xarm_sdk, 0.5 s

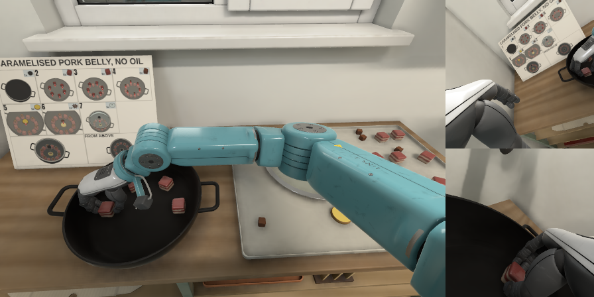R 567 94 26, 9 19 -98, 39 90 21, 27, tips 15 25 124, 21 67 125, 4 67 126. L 410 330 264, 0 0 -100, -100 0 0, 96, tips 15 12 123, 21 -106 124, 4 -106 125. Base. Head -26 42. Camera 217 -36 437, 67 -32 -66, -43 -90 0
right.set_servo_cartesian([566.8, 94.1, 25.7, 167.9, 0.4, 156.3])
right.set_gripper_position(236)
right.move_thumb(15.3, 25.2, 124.4)
right.move_index(21.1, 66.9, 125.5)
right.move_middle(3.6, 66.9, 125.7)
left.set_servo_cartesian([410.0, 330.3, 264.0, 180.0, 0.3, -90.0])
left.set_gripper_position(850)
left.move_thumb(15.2, 12.0, 123.1)
left.move_index(21.2, -105.7, 124.2)
left.move_middle(4.1, -106.2, 125.3)
base.move(0.0, 0.0, 0.0)
head.move(-25.6, 41.6)

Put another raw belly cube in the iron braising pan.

right.set_servo_cartesian([563.4, 80.0, 76.7, 168.2, 0.1, 154.8])
right.set_gripper_position(314)
right.move_thumb(15.3, 21.8, 124.3)
right.move_index(21.1, 71.6, 125.4)
right.move_middle(3.6, 72.0, 125.6)
left.set_servo_cartesian([410.2, 330.3, 263.8, 180.0, 0.3, -90.0])
head.move(-25.4, 41.6)
